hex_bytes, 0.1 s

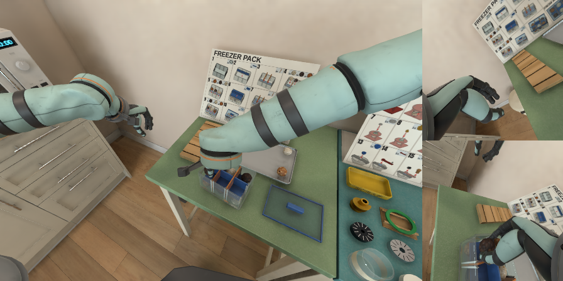R -16 406 273, 1 100 -9, -19 9 98, 16, tips 12 18 105, 13 57 106, 6 37 57. L -217 347 381, 1 100 0, -19 1 -98, 18, tips 12 -24 105, 20 -54 105, 6 -55 105. Base. Camera 499, -2 72 69, 100 2 0

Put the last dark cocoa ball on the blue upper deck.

7FF802806800800800FC9800800800800800800800800800800800800800800800C7D800800800800800800800800800800800800
